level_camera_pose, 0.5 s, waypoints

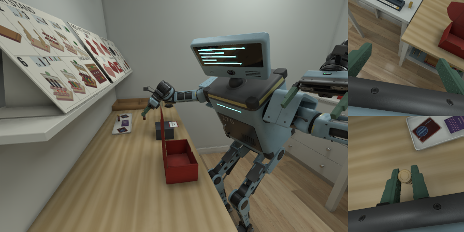R -198 332 923, -65 75 -9, -13 0 99, 18. L 375 140 418, -65 67 -35, -43 5 90, 110. Base. Camera 478, -1 35 93, 100 1 0
R451583481435575491487500599018 L594535354435567465457505590110 B500500500

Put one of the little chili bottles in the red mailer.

R486581445435575489484500599016
